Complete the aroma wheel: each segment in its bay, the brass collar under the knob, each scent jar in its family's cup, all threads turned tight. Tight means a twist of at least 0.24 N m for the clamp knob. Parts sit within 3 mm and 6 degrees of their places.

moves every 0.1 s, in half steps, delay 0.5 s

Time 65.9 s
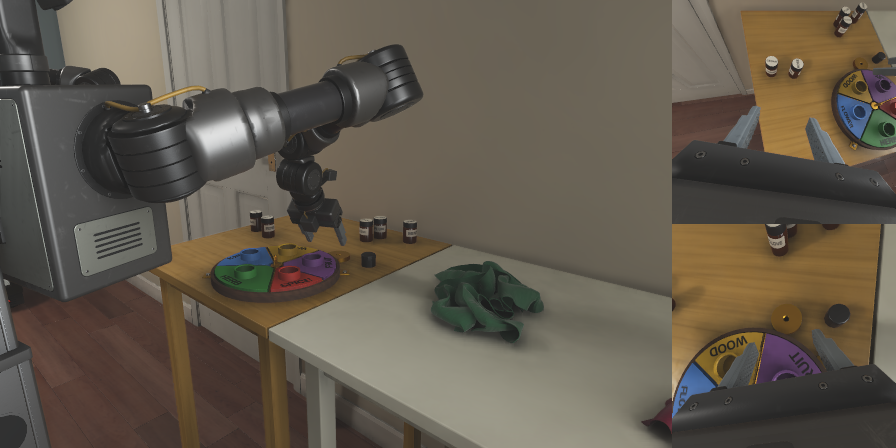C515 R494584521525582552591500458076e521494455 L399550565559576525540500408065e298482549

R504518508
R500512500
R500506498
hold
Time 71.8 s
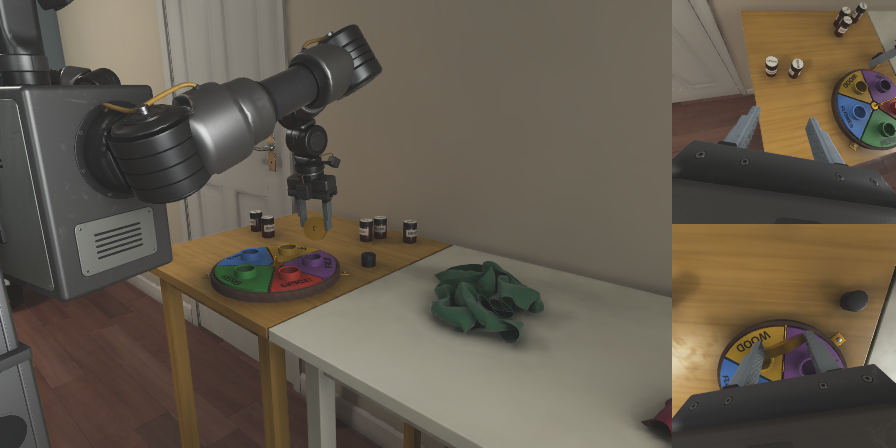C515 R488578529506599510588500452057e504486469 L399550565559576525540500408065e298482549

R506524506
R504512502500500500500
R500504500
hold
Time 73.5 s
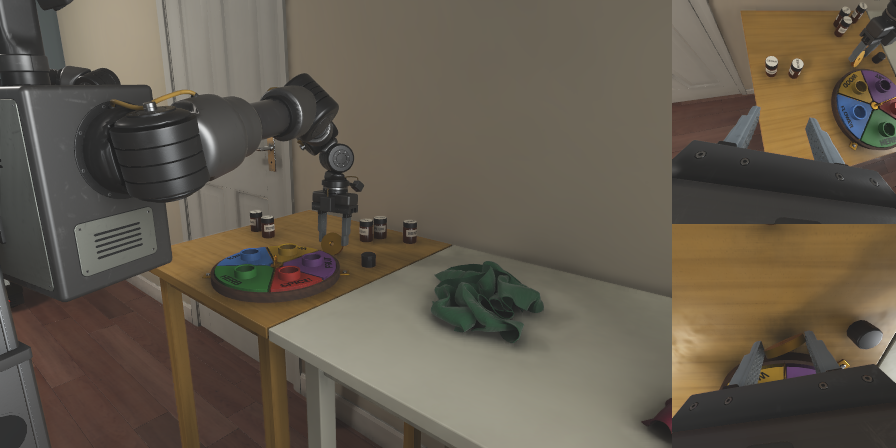C515 R497592539495599491585500447057e486504485 L399550565559576525540500408065e298482549

R504512506506500498500
hold
R502512502504500498500
R502512502504500498500
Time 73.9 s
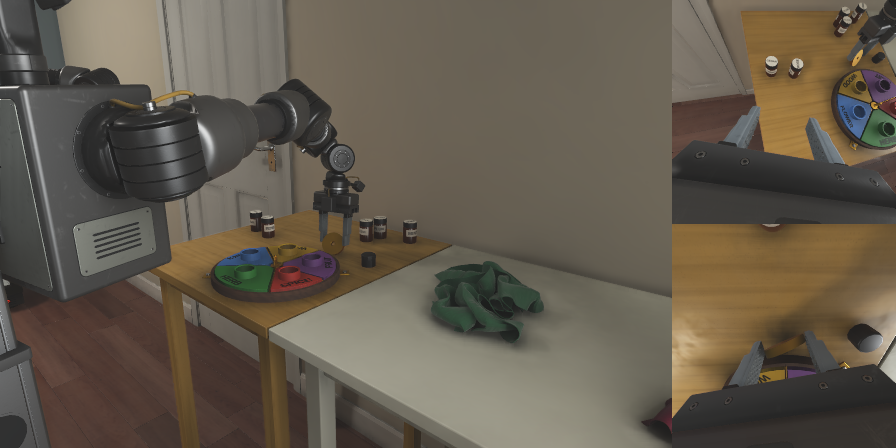C515 R498592540495599490585499447057e483507487 L399550565559576525540500408065e298482549

R500512502504500498500
R500512502504500498500e514510496
R500514502504500498500e512512496
R500514502e512506496
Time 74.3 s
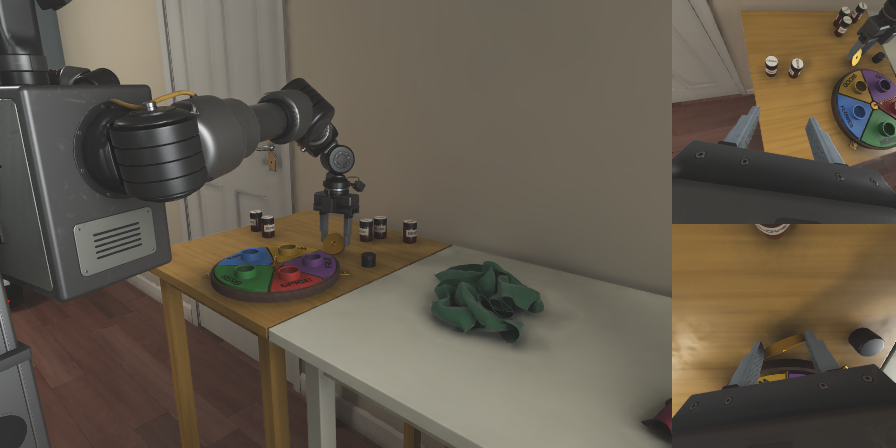C515 R498593541496600493585500447057e484507486 L399550565559576525539500408065e298482549

R502514502504500498500e516504494
Re516500494
R502508502504500498500
R502508502504500498500
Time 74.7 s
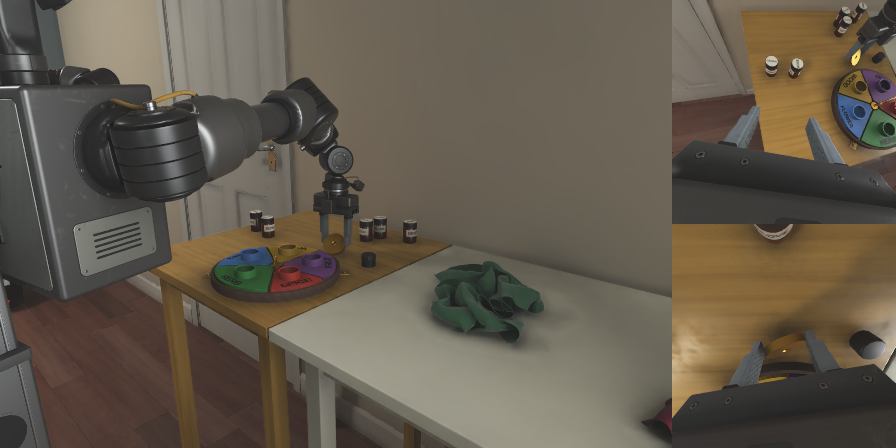C515 R499593542498600496585499447057e486506485 L399550565559576525540500408065e298482549

R500508502504500498500
R500508502504500498500 L500500500
R502508502504500498500
R502508502506500498500
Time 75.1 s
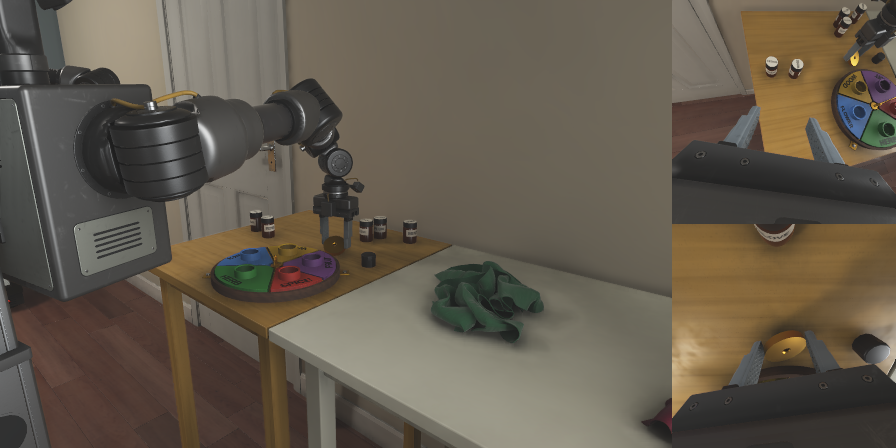C515 R499595543499600498585500447057e488507484 L399550565559576525539500408065e298482549

R502508502
R502510502504500498500
R502512504504500498500
hold
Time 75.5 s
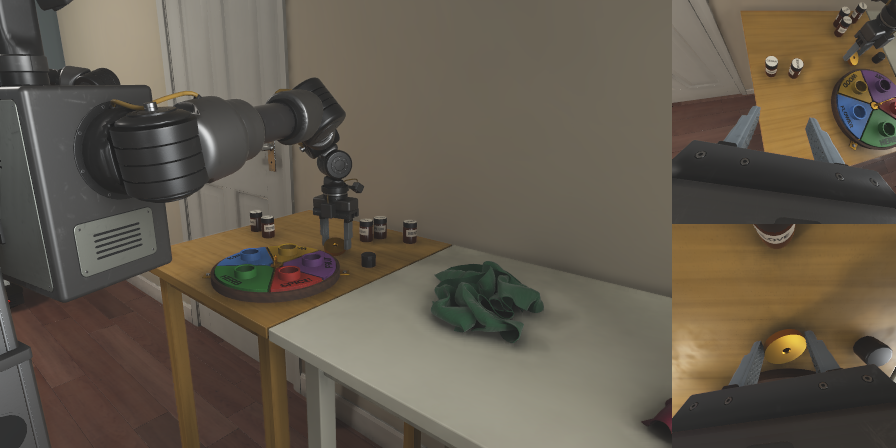C515 R499596543501600500585499447057e490506483 L399550565559576525539500408065e298483549

hold
hold
R500498500500500500500
hold
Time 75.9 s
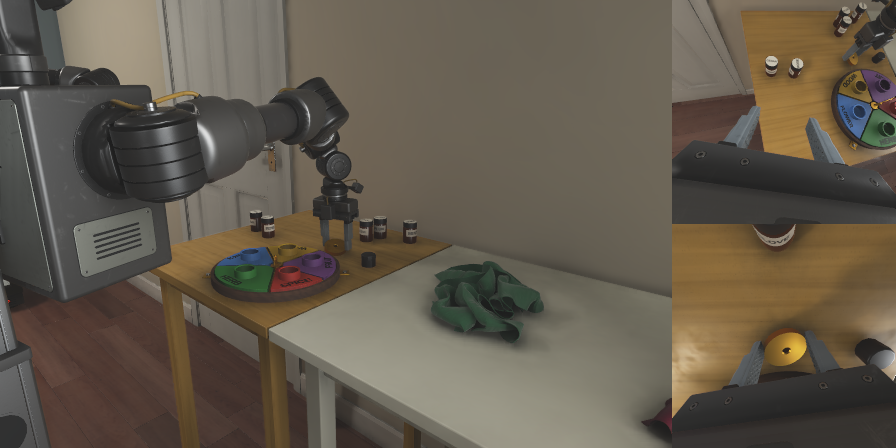C515 R499596543503600503585499447057e491506483 L399550565559576525540500408065e297483549

hold
hold
R500500498500500500519
hold
R500500500
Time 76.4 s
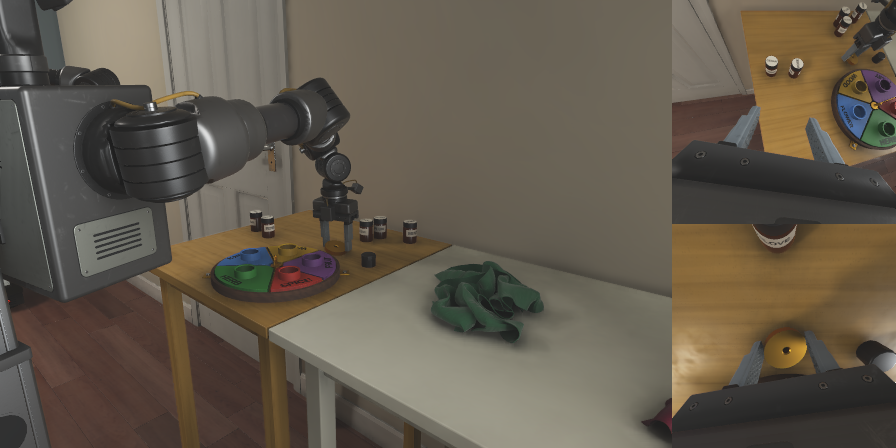C515 R500597544503600504585499447057e492506482 L399550565559576525540500408065e297483549

hold
R500500500
R500488498504500500500
R500472498508500498500
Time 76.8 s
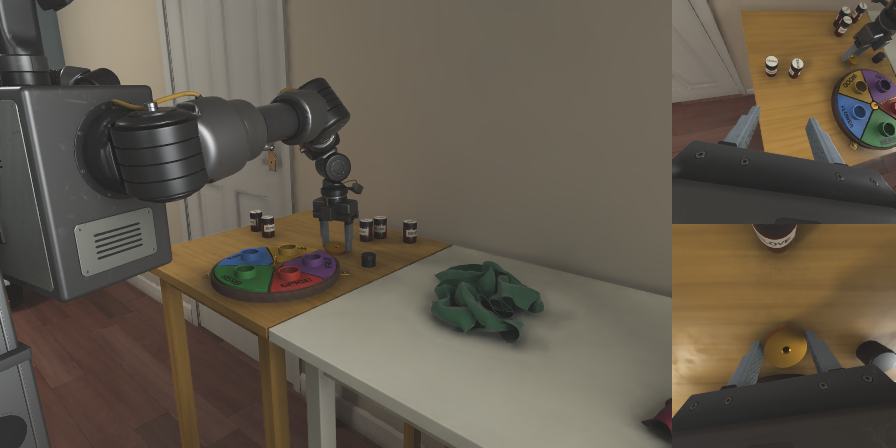C515 R500597544503600503585499447067e492506482 L399550565559576525540500408065e297483549

R502466500516500492500
R502472500522498484500
R500478500528500482500
R500478500530500482500
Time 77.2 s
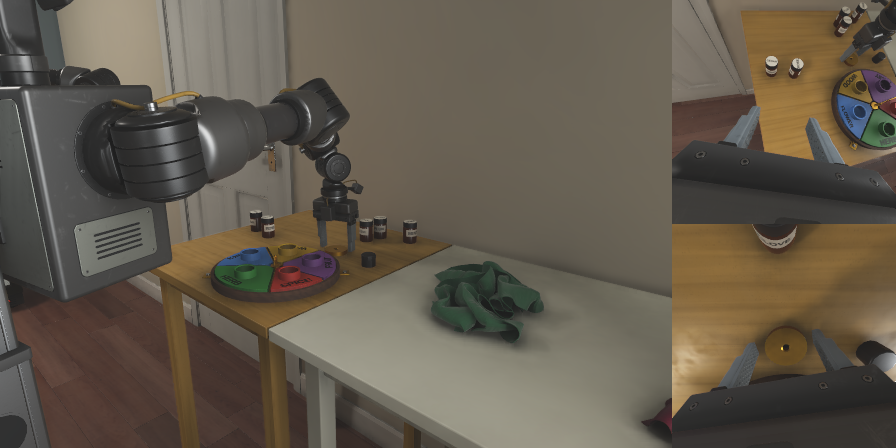C515 R500597544503600503585499447076e491507482 L399550565559576525540500408065e297483549

R498480498530500482500
R498480496530500480500
R496484492530500482500
R494488490530500482500
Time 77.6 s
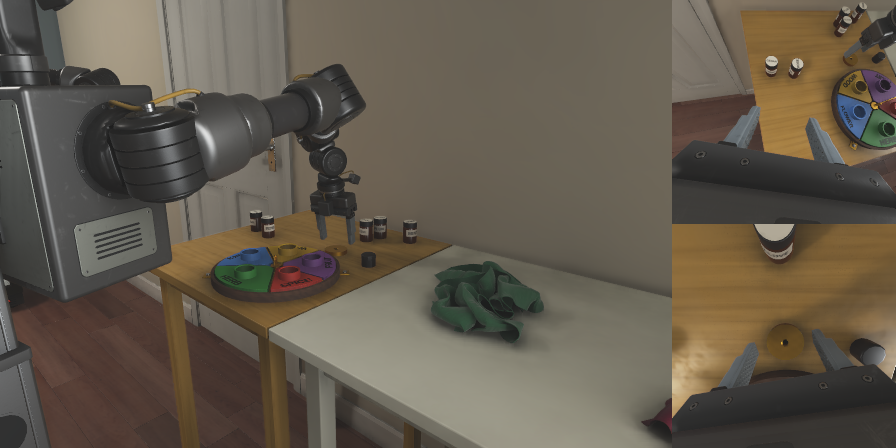C515 R500591544511598516585499447076e499501477 L399550565559576525539500408065e297483549

R496500492524500484500
R498512498518500488500
R500518500
R502518500
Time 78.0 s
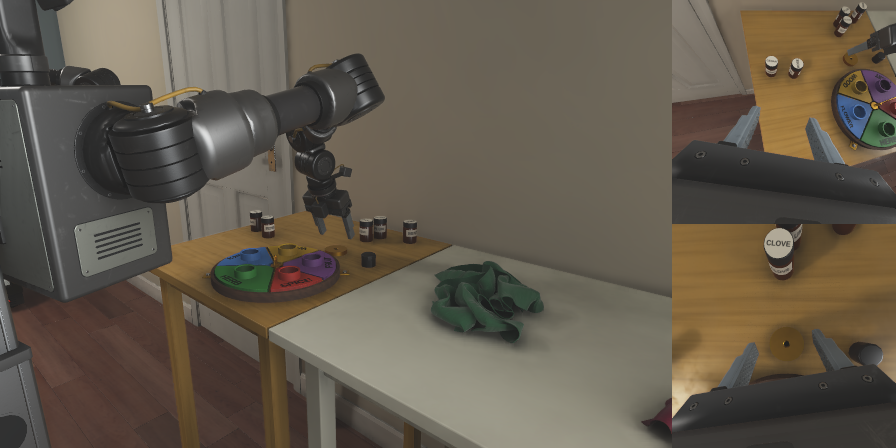C515 R499587543523590537585500447076e507497470 L399550565559576525539500408065e297483549

R500514500
R500508500
R500504500
hold
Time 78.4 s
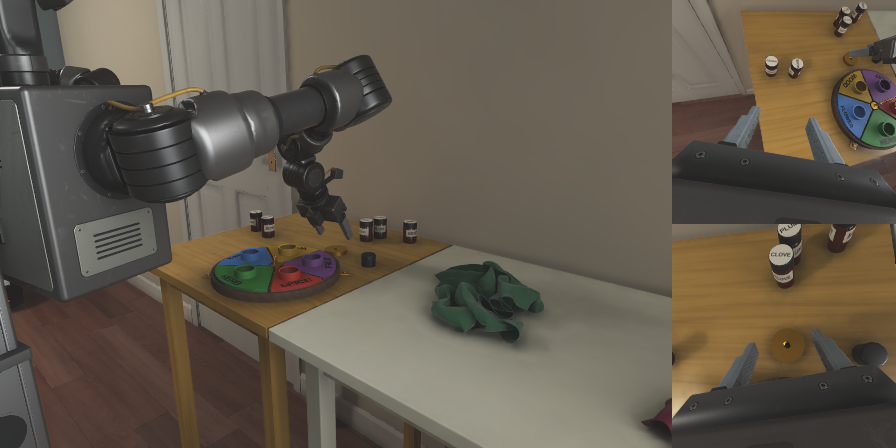C515 R499587542532580550585500447076e510497467 L399550565559576525540500408065e297483549

hold
hold
R502518500502500500500
R504534504e498520506
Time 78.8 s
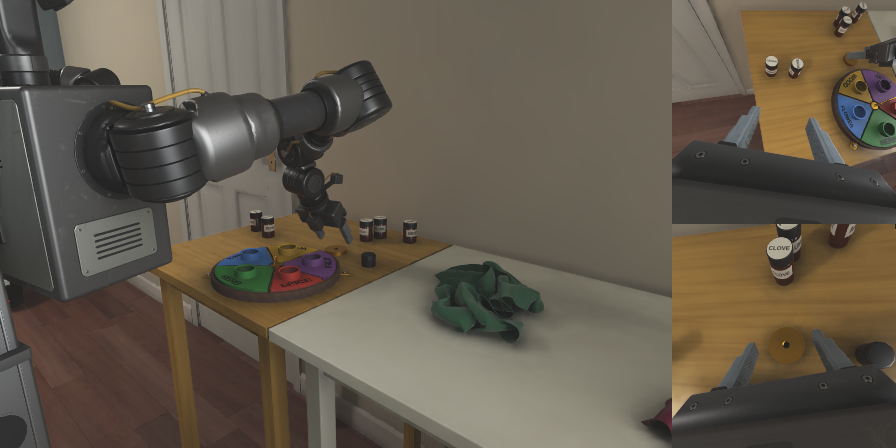C515 R499590542532580550585500447076e510500468 L399550565559576525540500408065e297483549

R504538506
R504528508
R502516504
hold
hold
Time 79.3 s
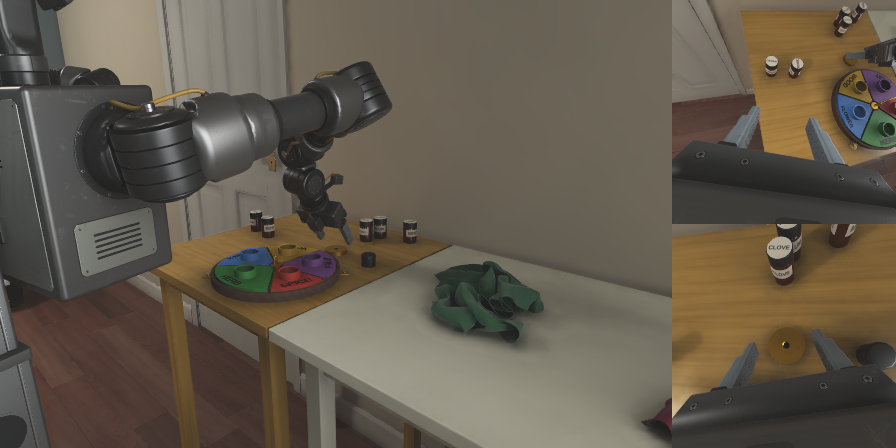C515 R499591542532580551585500447076e511501468 L399550565559576525539500408065e297483549

R500500498500498498477
hold
R500500500500500500500
hold
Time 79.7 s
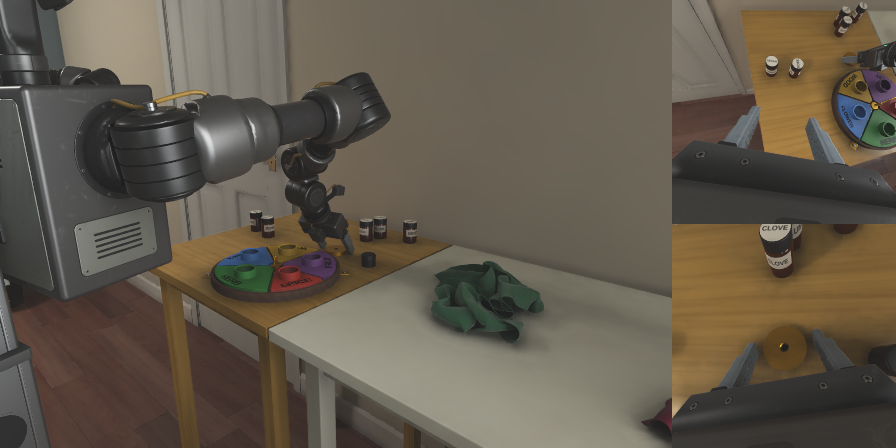C515 R500597543532580551585500447076e510505469 L399550565559576525540500408065e297482549

hold
hold
R494470494
R484442484
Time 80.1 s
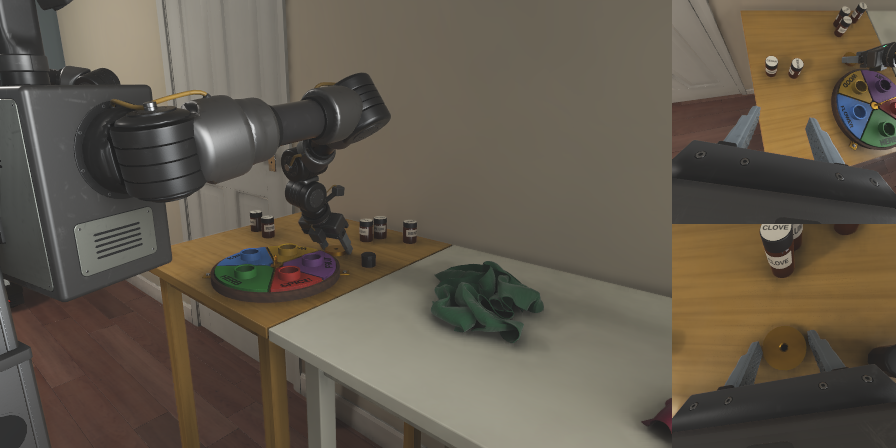C515 R500597543532580551585500448058e510505469 L399550565559576525540500408065e297482549

R464426464
R447436441
R433452427e480450504
R427470421e468454514
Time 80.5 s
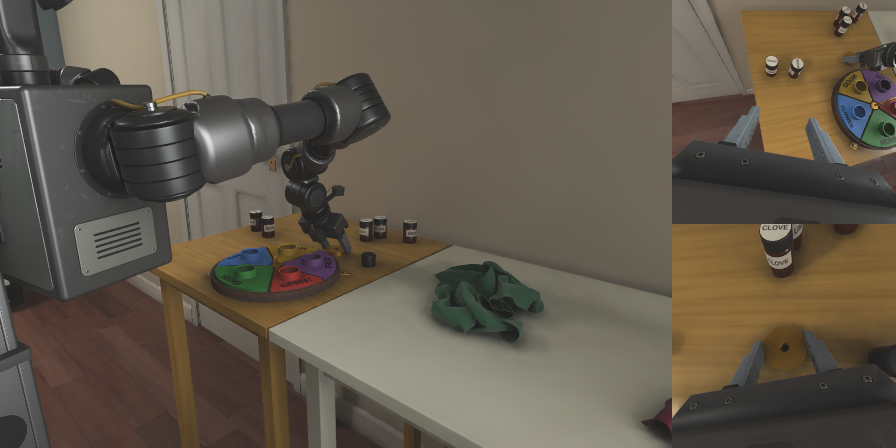C515 R500597543532580551585500447057e510505469 L399550565559576525540500408065e297482549

R423482417e456462525
R423486417e438460535
R423486419e411444543
R425492419e391444549
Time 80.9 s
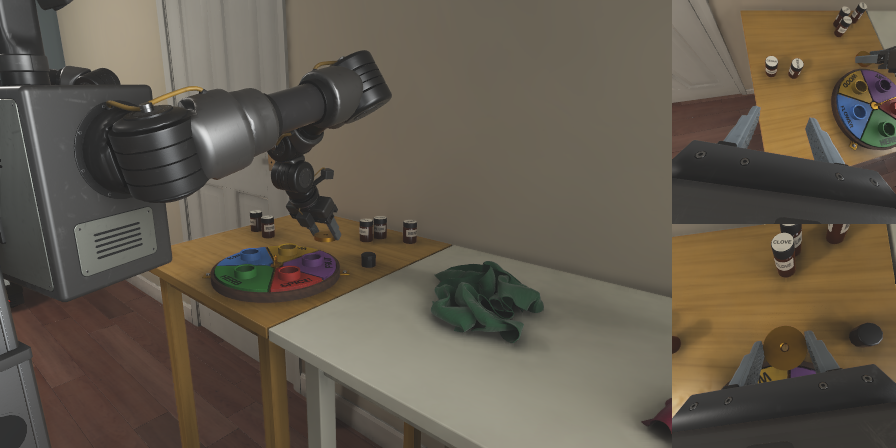C515 R492584535532580551585500447057e510495467 L399550565559576525539500408065e297482549

R439502433e393460545
R457512451e405478537
R478518474e438492523
R492518490
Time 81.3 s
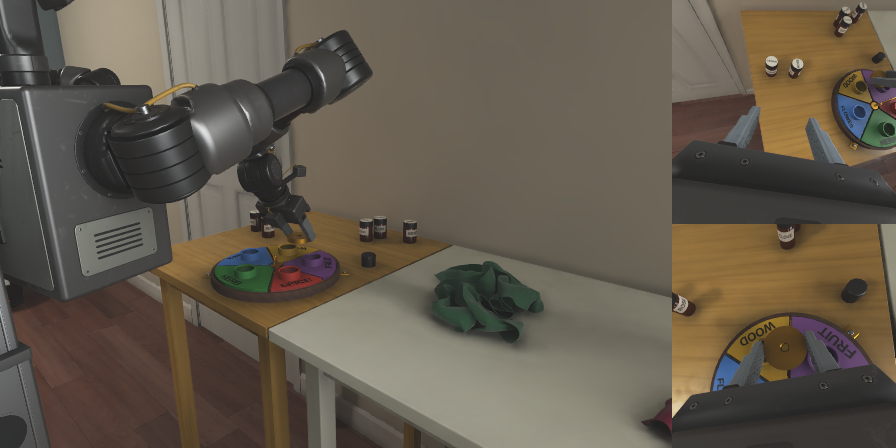C515 R476580518531580552585500447057e502487471 L399550565559576525540500408065e297482549

R500512496
R502506498
R500502498
R498500500
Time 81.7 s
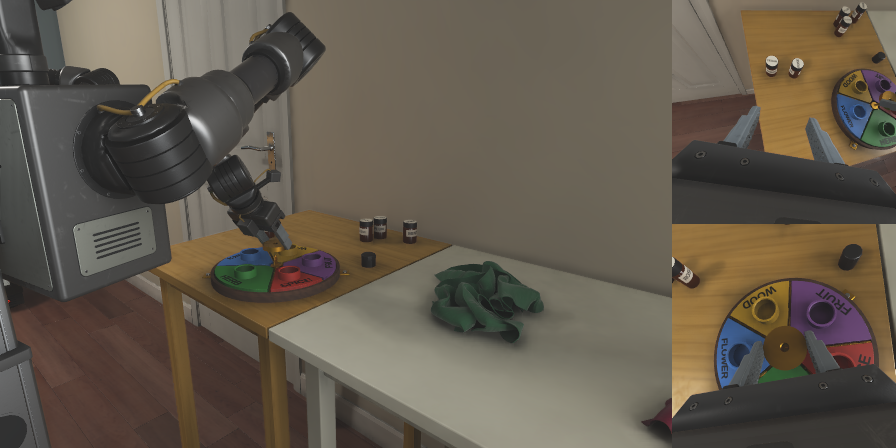C515 R465581506532580551585500447057e481478480 L399550565559576525540500408065e298482549

hold
hold
hold
R502498504
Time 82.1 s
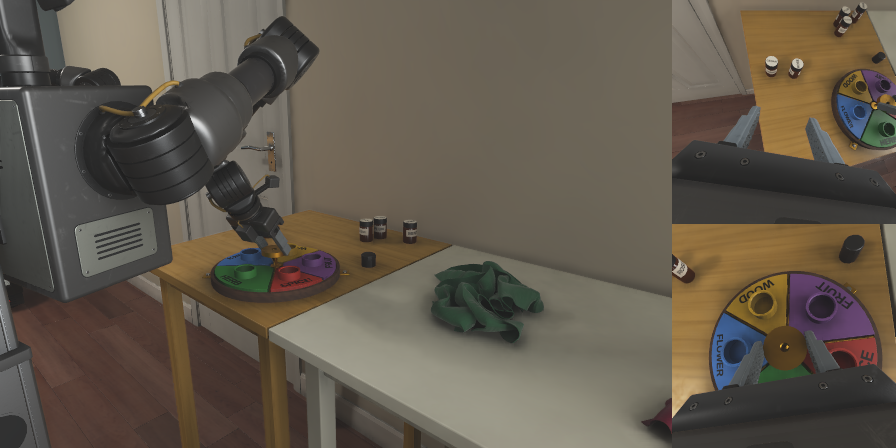C515 R465584505532580551585500447057e477480482 L399550565559576525539500408065e297483549

R502498508
R502498506
hold
hold
R500498500
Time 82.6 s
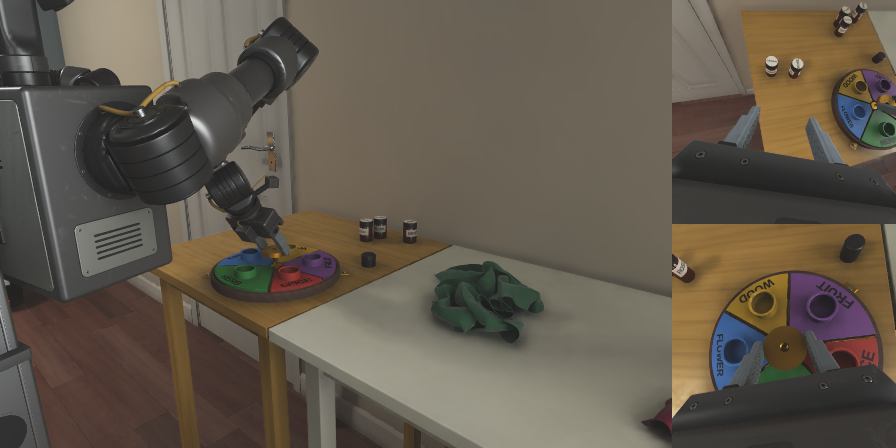C515 R465584505532580551585500447057e477480482 L399550565559576525539500408065e297483549

hold
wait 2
R500502500
R500506500
R502510500
